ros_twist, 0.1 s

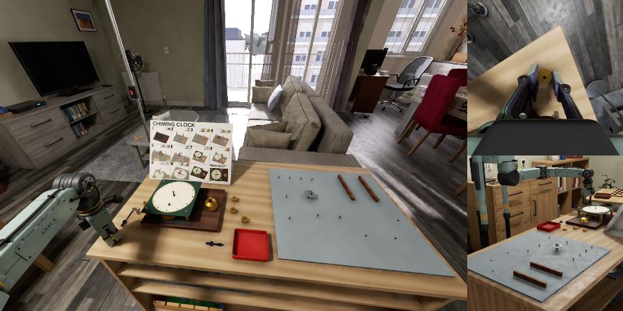R 664 360 22, 0 0 -100, 70 71 0, 24. Base. Camera 243 -15 605, 82 -13 -56, -16 -99 0

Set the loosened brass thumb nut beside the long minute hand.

twist: {linear: {x: 0.000, y: 0.000, z: 0.000}, angular: {x: 0.00, y: 0.00, z: 0.00}}
gripper: {position: 0.038}
cmd_vel: {linear: {x: 0.000, y: 0.000}, angular: {z: 0.00}}
